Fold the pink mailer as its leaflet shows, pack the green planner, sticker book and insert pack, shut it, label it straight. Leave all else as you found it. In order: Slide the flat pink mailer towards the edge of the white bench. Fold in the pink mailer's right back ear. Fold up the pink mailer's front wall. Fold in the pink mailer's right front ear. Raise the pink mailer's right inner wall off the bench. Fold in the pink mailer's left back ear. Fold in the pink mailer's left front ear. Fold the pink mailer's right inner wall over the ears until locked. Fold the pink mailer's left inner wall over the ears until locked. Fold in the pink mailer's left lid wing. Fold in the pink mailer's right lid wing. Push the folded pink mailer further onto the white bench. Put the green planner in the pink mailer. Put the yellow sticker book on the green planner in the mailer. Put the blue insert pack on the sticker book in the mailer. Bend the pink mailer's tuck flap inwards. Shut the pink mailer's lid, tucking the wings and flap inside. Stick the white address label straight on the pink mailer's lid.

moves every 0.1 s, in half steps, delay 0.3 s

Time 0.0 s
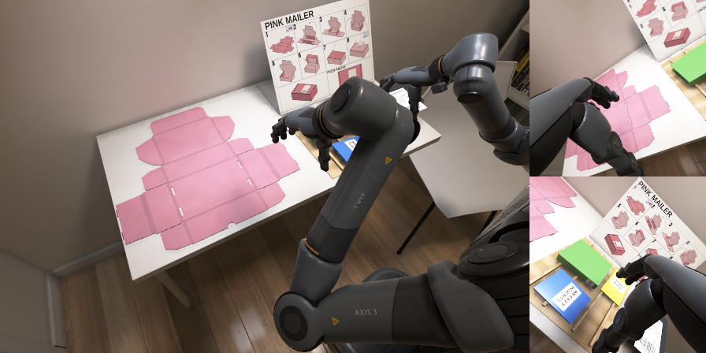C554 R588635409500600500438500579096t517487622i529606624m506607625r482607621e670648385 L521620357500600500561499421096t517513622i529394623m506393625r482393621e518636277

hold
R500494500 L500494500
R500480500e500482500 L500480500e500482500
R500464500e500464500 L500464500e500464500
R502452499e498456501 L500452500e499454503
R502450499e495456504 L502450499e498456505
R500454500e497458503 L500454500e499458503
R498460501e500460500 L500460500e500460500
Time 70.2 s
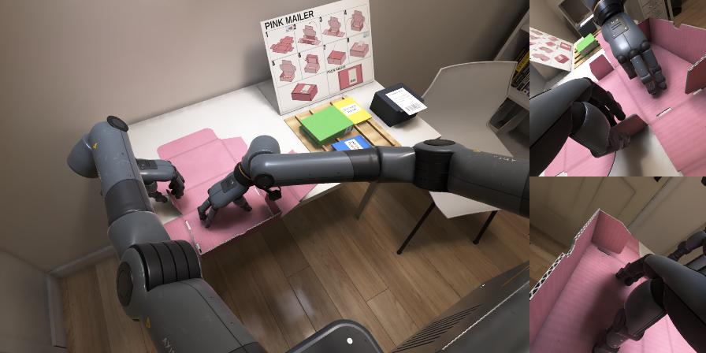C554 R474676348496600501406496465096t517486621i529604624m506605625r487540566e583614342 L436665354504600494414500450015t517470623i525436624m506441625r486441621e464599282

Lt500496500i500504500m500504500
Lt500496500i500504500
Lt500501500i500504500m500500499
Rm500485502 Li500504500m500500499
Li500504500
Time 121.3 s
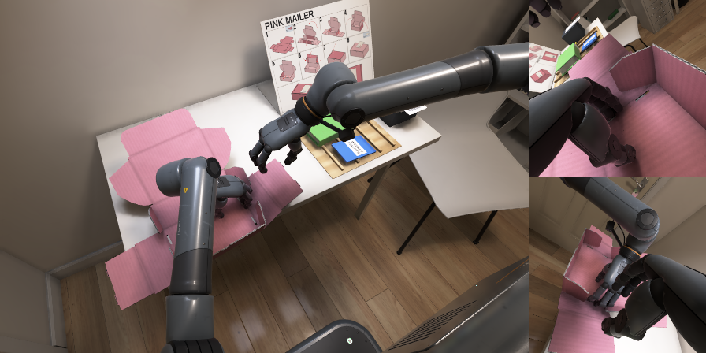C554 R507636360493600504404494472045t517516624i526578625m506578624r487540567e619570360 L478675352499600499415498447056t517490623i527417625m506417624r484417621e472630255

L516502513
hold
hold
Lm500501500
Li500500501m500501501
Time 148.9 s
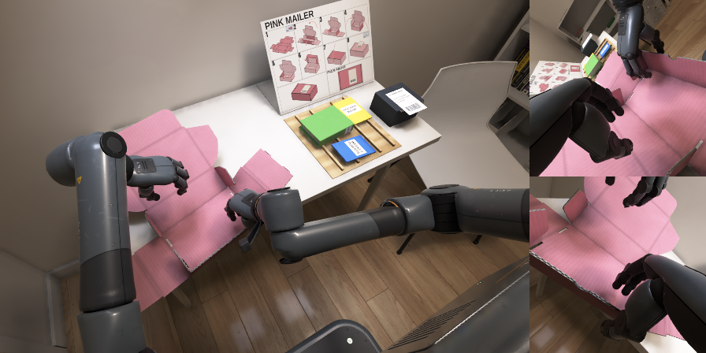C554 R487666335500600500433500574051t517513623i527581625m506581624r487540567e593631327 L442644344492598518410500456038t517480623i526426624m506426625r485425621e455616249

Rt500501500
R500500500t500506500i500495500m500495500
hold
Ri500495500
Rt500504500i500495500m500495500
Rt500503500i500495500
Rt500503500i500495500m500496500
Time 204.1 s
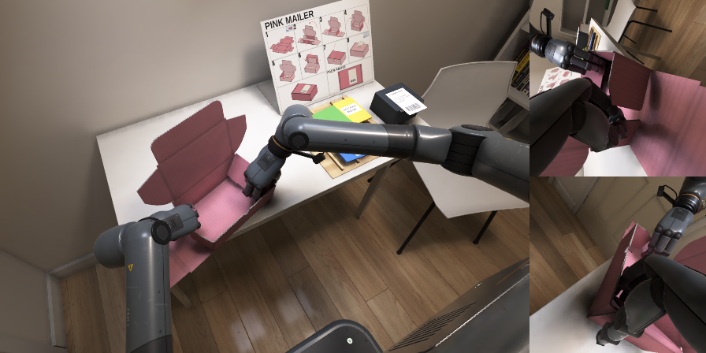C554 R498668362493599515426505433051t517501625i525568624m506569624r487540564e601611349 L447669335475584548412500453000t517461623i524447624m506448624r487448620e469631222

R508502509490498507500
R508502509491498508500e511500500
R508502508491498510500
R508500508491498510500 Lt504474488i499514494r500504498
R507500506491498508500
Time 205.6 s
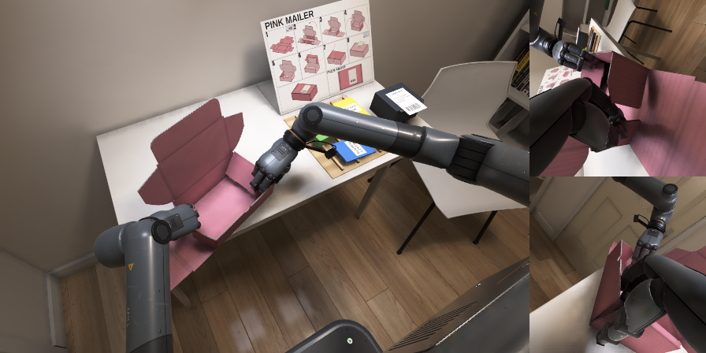C554 R500667364470595493432474431048t517501625i525566625m506566624r487540564e606615346 L447669335475584548412500453000t517461623i524447624m506448624r487448620e469631222

Rm500498499
hold
hold
hold
hold
hold
hold
hold
hold
Lm500512494r500505497
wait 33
R498504501506498489500
R494504501512494477500 Lt505474489i499513494
R493506499516494476500
R492508497519494479500
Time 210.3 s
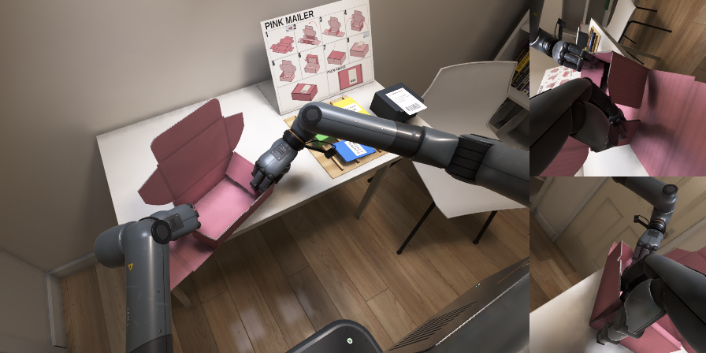C554 R500667364471596494432475431047t517502625i525565624m506565624r487540564e606615346 L448669335475584547412500453000t517461623i524447624m506448624r487448619e469631222

R490508498520494480500
R491508500518494481500
R494508501512496488500
hold
R501506502502500499500
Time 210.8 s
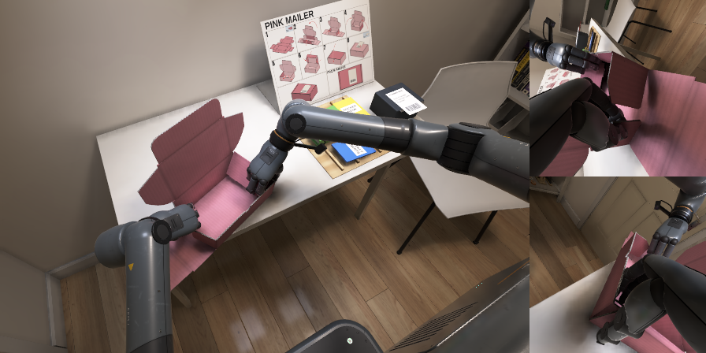C554 R499668364491599508433500426045t517502625i525564624m506564623r487540564e599610349 L448669335475584547412500453000t517461623i524447624m506448624r487448619e469631223

hold
hold
hold
hold
Rt500497499i500499501m500500501
Rt501508499
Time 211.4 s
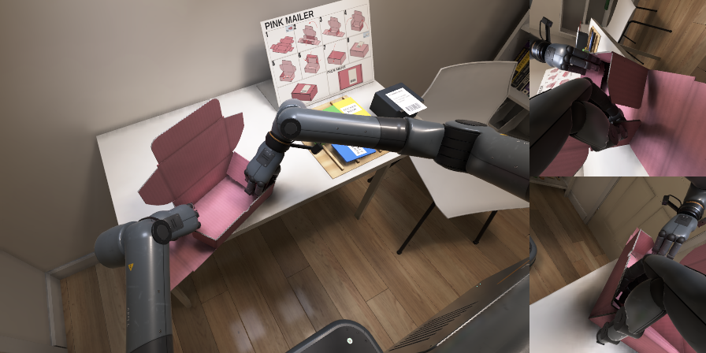C554 R499668364494599512434505425046t517502625i525564624m506564623r487540564e597609350 L448669335475584547412500453000t517461623i524448624m506448624r487448619e469631222

Rt503521500
Rt504529500i499494500m500491499
Rt504523499i499493499
Rt504527497i499493500m500491498
Rt504527496i499491498m500489496
Rt504527496
Rt504527496
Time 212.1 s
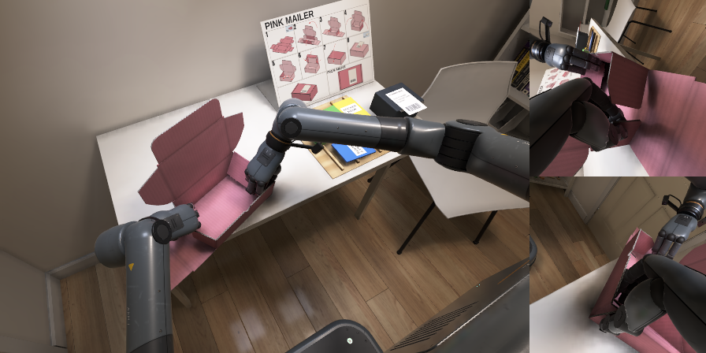C554 R499668364494599512434505425032t519515626i525563626m506564626r487540564e597609350 L448669335475584547412500453000t517461623i524447624m506448624r487448619e469631223

hold
Rt504528496
hold
hold
L498502501500500500500
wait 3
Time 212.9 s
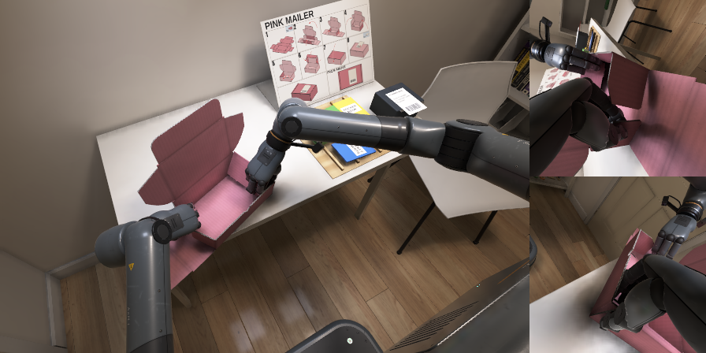C554 R499668365494599512434505425030t519518627i525564626m506565626r487540564e597609350 L448669335474584547412500453000t517461623i524447624m506448624r487449619e469631223

L498502501
hold
hold
hold
Lt505475489m500511494
Lt502488495i500506497m500505497r500502499
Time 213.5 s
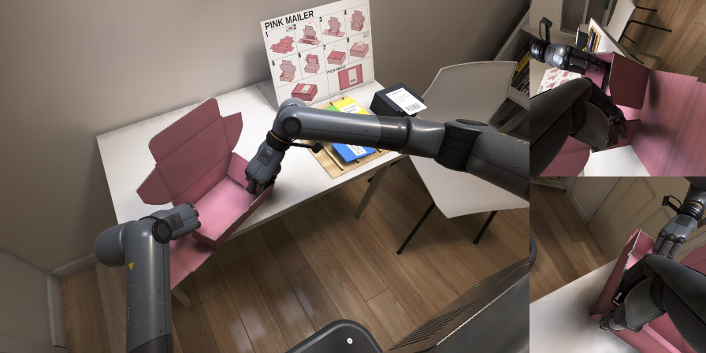C554 R499668365494599511434505425030t519518627i525565626m506565626r487540564e597609350 L447668335474584547412500453000t517462623i524447624m506449625r487449619e469631223

Lt500501500i500499500m500500501r500499500
Lm500499500
Lt500501500i500498500m500498500r500498500
Lt500501500i500498500m500498499r500498500
Lt500502500i500497500m500497500r500496500
Lt500509500i501491501m500489500r499491501
Lt500513500i501486501m500485500r499485502
Lt500517500i502482501m500482500r498481502
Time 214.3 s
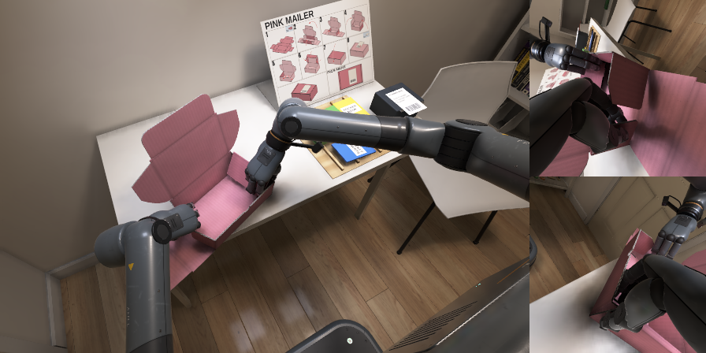C554 R499668365494599511435505425030t519518627i525565626m506565626r487540564e597609350 L447669335474584547412500453003t517464623i524445624m506446625r487447619e469631222

Lt500518500i502481500m500482500r498480501
Lt500516500i502484500m500485500
Lt500510500m500489500r499489500
hold
Lt500501500
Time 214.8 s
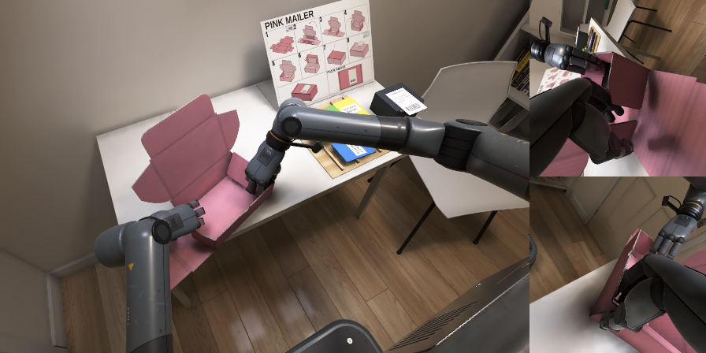C554 R499668365494599511434505425030t519518627i525565626m506565626r487540564e597609350 L447669335474584547412500453046t517485624i526422625m506423625r485423621e469631222

hold
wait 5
L501492493
L505478482499500498500
L512460473499498498500
L516446467498498496500
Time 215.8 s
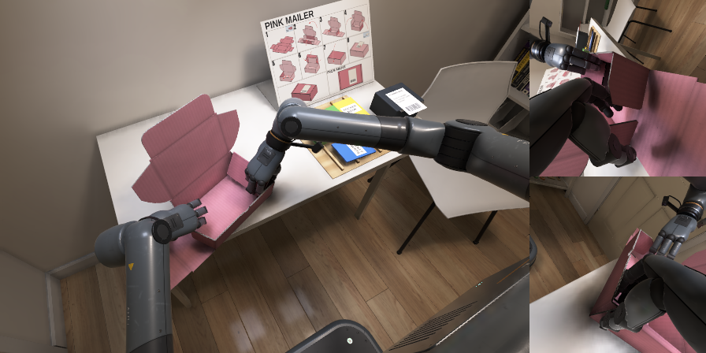C554 R499668365494599511434505425030t519518627i525565626m506565626r487540564e597609350 L447669335474584547412500453060t517492624i527415625m506415625r484415621e469631222

L512448467500496489500
L502462475499490478500
L496476482501486471500
L493484483501484467500
L491488484501484467500
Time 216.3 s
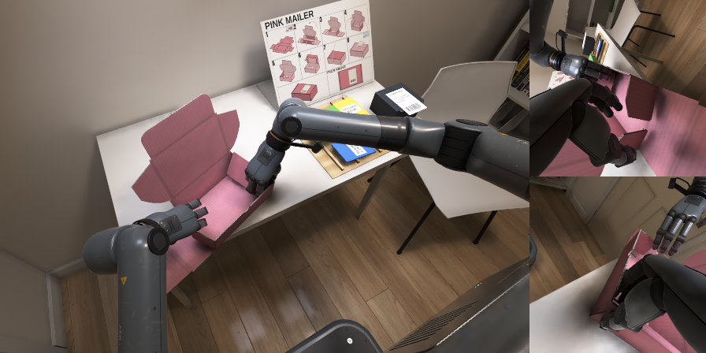C554 R499668365494599511434505425030t519518627i525565626m506565626r487540564e597609350 L451658328477585547413503451060t517492624i527415625m506415625r484415621e468630215

L491488484501484467500
L491488484500484465500
L492486486500484465500
L491488484501484467500
L493490483501484467500
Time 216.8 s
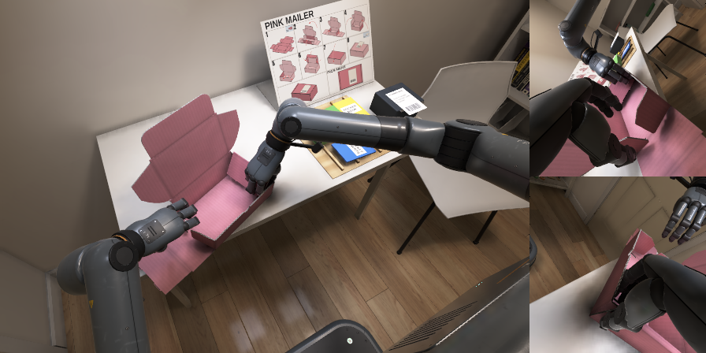C554 R499668365494599511434505425030t519518627i525565626m506565626r487540564e597609350 L450652323496589545426527439060t517492624i527415625m506415625r484415621e471631212

L494490485501484467500
L495492489501484467500
L498498494501484467500
L499504498501484467500
L502504499501484467500
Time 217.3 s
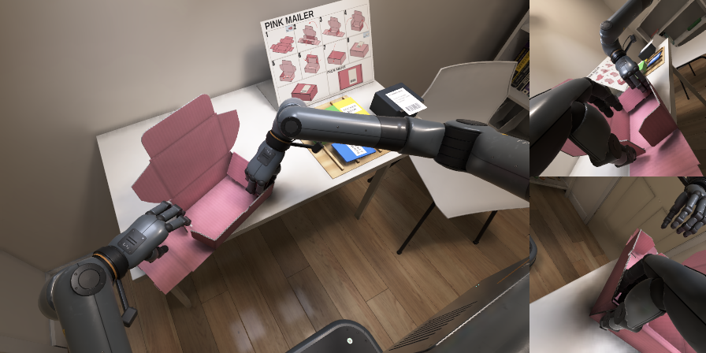C554 R499668365494599512434505425030t519518627i525565626m506565626r487540564e597609350 L449649319517587547448548429060t517492624i527415625m506415625r484415621e475633210

L504504500500484465500
L503506501501484467500
L502506499501484467500
L502504499501484467500
L504504498501484467500
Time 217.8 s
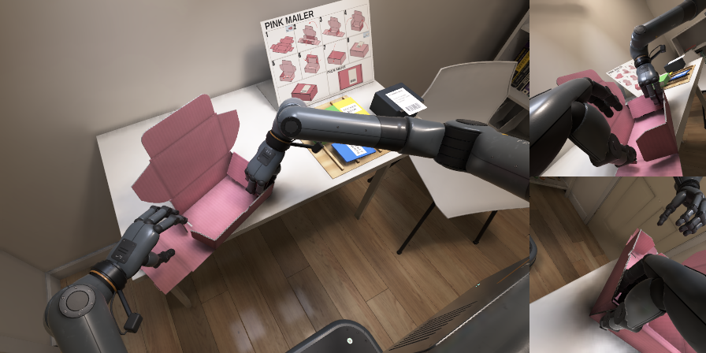C554 R499668365494599511434505425030t519518627i525565626m506565626r487540564e597609350 L450648318536578552478561424060t517492624i527415625m506415625r484415621e481636210

L504506498501484467500
L504506500501484467500
L504506498501482467500
L504504498501482467500
L504506498501484467500
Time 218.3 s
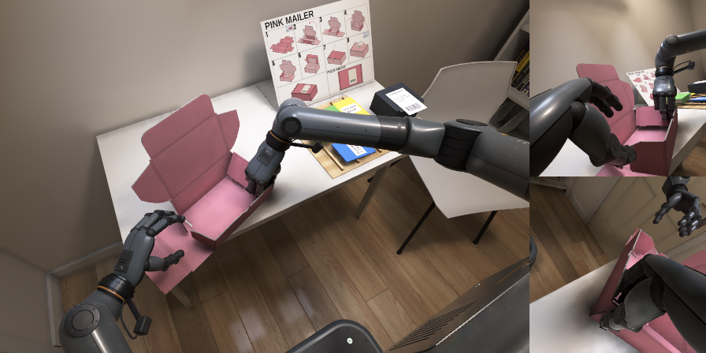C554 R499668365494599512434505425030t519518627i525565626m506565626r487540564e597609350 L451649318550564559509564423060t517492624i527415625m506415625r484415621e489639209

L504506500501484467500
L504506500501484467500
L506506499501484467500
L506506498500484465500
L506506498500484465500
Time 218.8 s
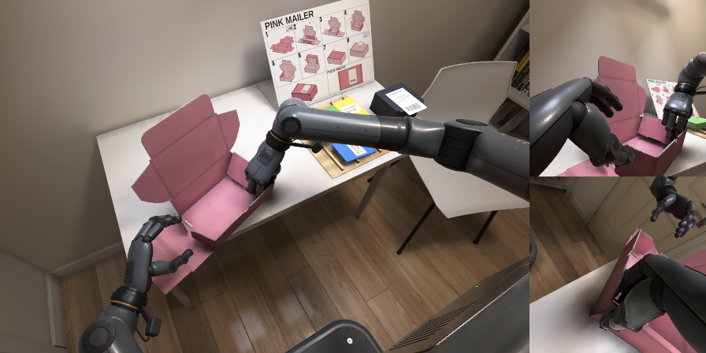C554 R499668365494599511434505425030t519518627i525565626m506565626r487540564e597609350 L453650317557546568541556428060t517492624i527415625m506415625r484415621e498641207

L504506500501486471500
L504504500501488478500e512494482
L503502501500492485500
hold
hold
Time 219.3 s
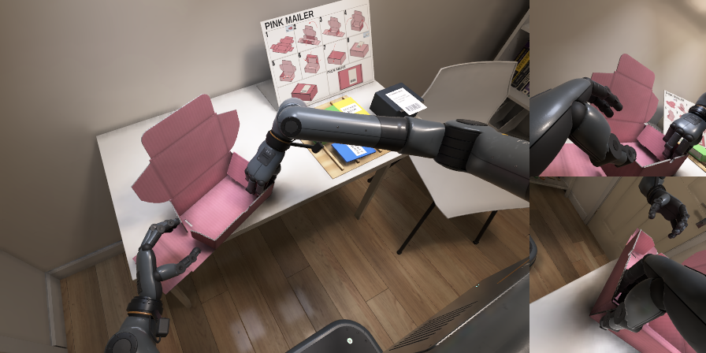C554 R499668365494599512434505425030t519518627i525565626m506565626r487540564e597609350 L455650317557528577566540436060t517492624i527415625m506415625r484415621e507642205

hold
hold
L499502498
L501500497
L501498497
hold
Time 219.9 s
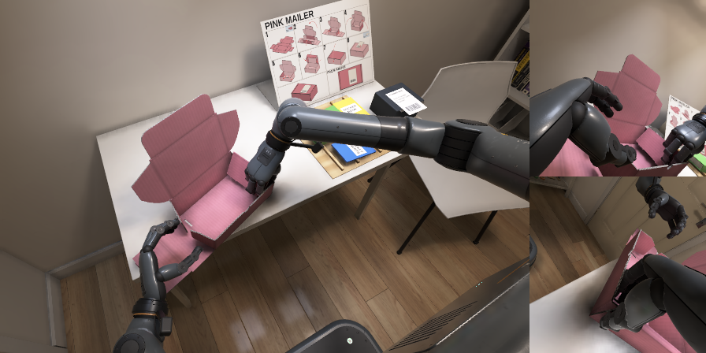C554 R499668365494599512434505425030t519518627i525565626m506565626r487540564e597608350 L455650317556524579570536439060t517492624i527415625m506415625r484415621e507641203

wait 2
Lt500503500i500496499m500499500
Lt500515499i502482496m500489498r500495500
Lt500530494i503471492m500478496r499486498
Lt500539486i504464485m500462487r497466490
Lt500530485m500465485r496464486
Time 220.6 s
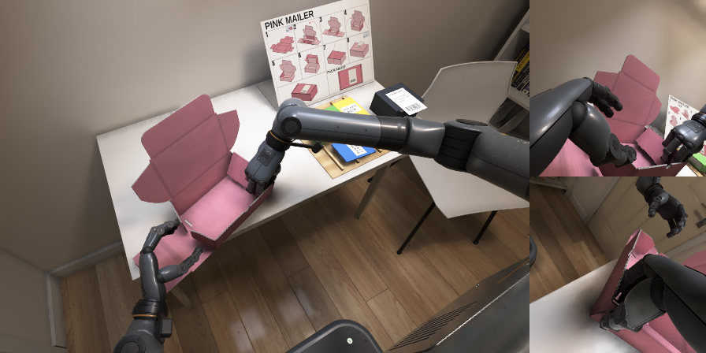C554 R499668365494599512434505425030t519518627i525565626m506565626r487540564e597608350 L455650317556524579570536439061t517492624i527414625m506415625r484415621e508641202

Lt500517487i502483489r497474488
Lm500490493r499488493
Lr499493495
Lt500499500i500502501m500501501r500500501
L503502507t500494505i499508507m500508507r500504504
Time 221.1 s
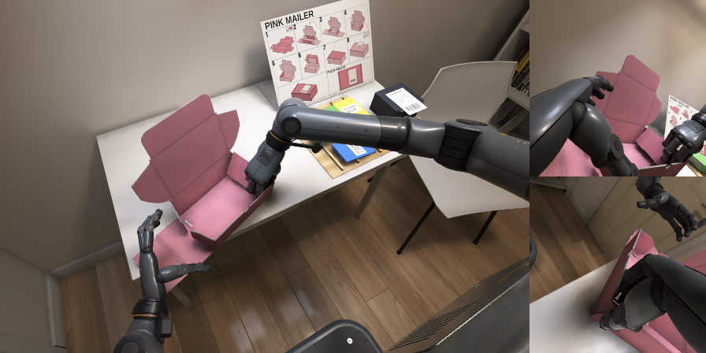C554 R499668365494599512434505425030t519518627i525565626m506565626r487540564e597608350 L455650317556524579570536439096t516535609i531374609m506372610r480376609e508641202

L505504517t500491509i499511510m500512510r501510508
L511508530i500501501m500501500r500504503
L512510538500502500500t500499501i500502501m500501501r500503502
L516510541t500499500i500504502m500503502r500503502
L516512541t500498500m500506505
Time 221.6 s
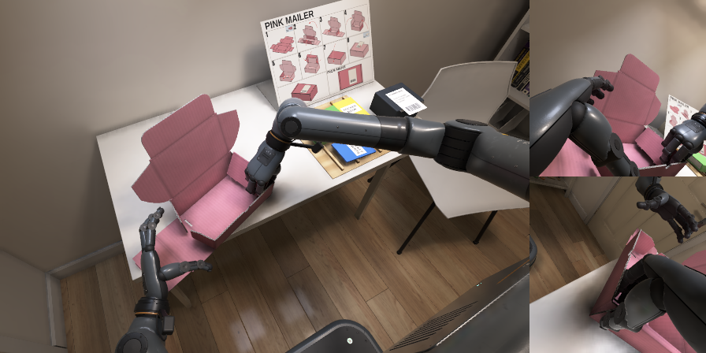C554 R499668365494599512434505425030t519518627i525565626m506565626r487540564e597608350 L456650318556524579570536439096t517531611i531377613m506376614r480376610e508641203

L513514536t500498502m500504503
L509516526
L505518517e492502506
L503518507t500501499e488498497
L501516502e492498497
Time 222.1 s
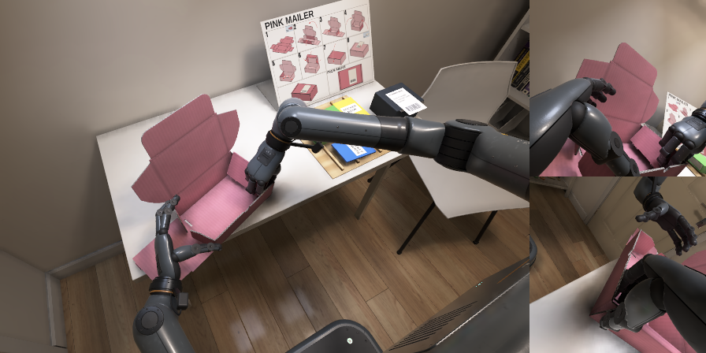C554 R499668365494599512434505425030t520519627i525565626m506565626r487540564e597608350 L460653329557524578570536438096t517526616i530382616m506381617r481381614e506643209

L498514501t500501499
hold
hold
L501504502
L501508502
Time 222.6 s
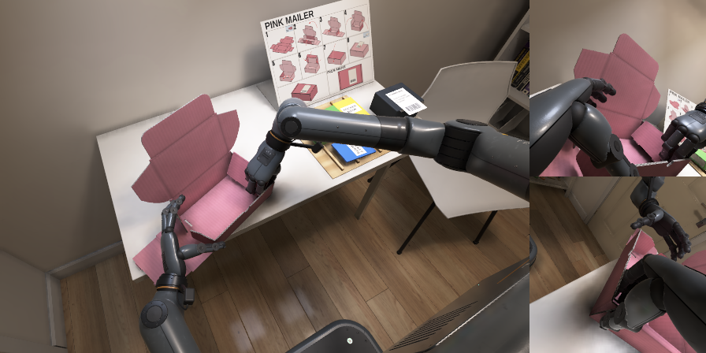C554 R499668365494599512434505425030t520519627i525565626m506565626r487540564e597608350 L462657331557524578570536438096t517526616i530382616m506381617r481382614e505643210

L501510502
L501508502
hold
L500504500
hold
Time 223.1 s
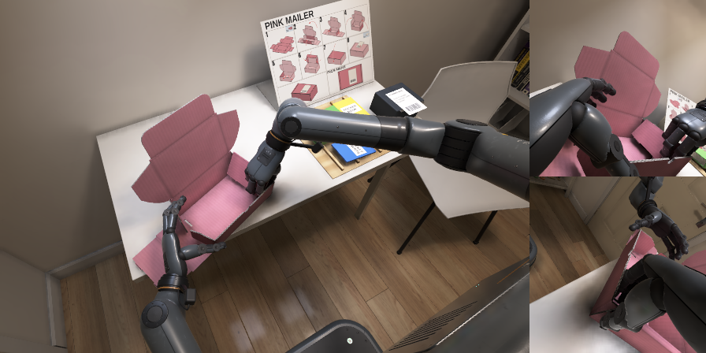C554 R499668365494599512434505425030t520519627i525565626m506565626r487540564e597608350 L462659331557524578570536438096t517525616i530382616m506381617r481382614e505644211

hold
L499504498t500498500i500502501m500503502r500503502
L501506497t500496501i500504503m500505503r501505503
L501506497t500495502m500505504e497498493
L504508498t500495503i500504503m500505503r501506504e492496491
L504508498t500497501i500501500m500501500r501505503e494498492
L501510497t500491503i500505502m500502500
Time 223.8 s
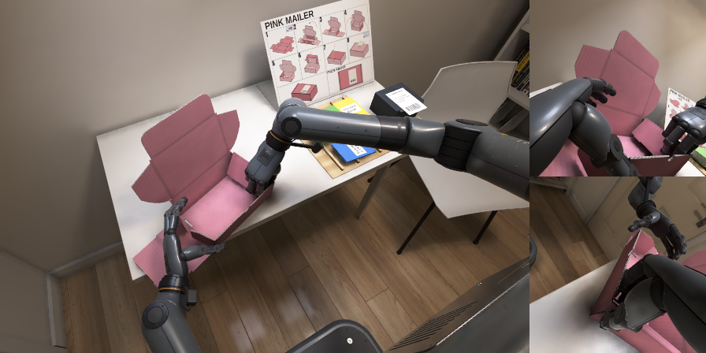C554 R499668365494599512434505425030t519519627i525565626m506565626r487540564e597608350 L462659331557524579570537438096t517523616i530384617m506383619r481381614e506644211

L502508499t500483504i500509503m500504500
Lt500477505i499513504m500508502
Lt500484503i500509503m500506502
Lt500494502i500504502m500504502r501508504
Lt500501501i500499501m500502502r501512504
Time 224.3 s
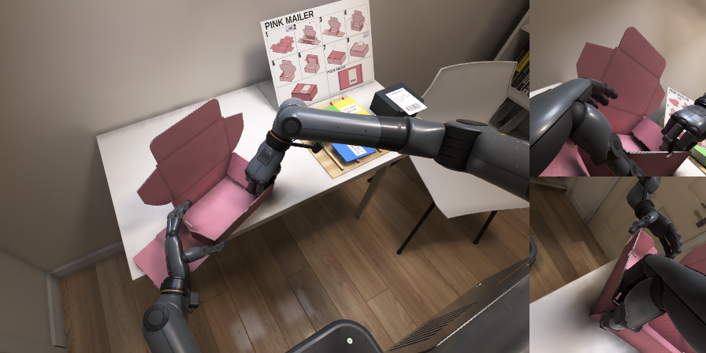C554 R499668365494599512434505425030t519519627i525565626m506565626r487540564e597609350 L463660330557525579569537438096t517512621i529391621m506388621r481385617e505643209

Lt500503501i500500501m500503502r501514504
Lt500503500i500499501m500502501r501511502
Lt500506499i501495499m500494498r499493498
L498504501t500510496i501493497
Li501494497m500493498
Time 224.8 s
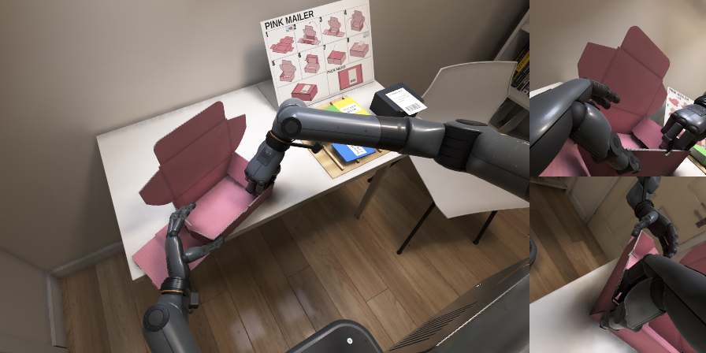C554 R499668365494599512434505425029t520519627i525565626m506565626r487540564e597609350 L463660330557525578569537438091t517504624i529398624m506395624r482395620e505643209

Lt500504499i500501500m500501501r500504502
Lt500505498i501493496m500498499r500501501
Lr500501500
hold
hold
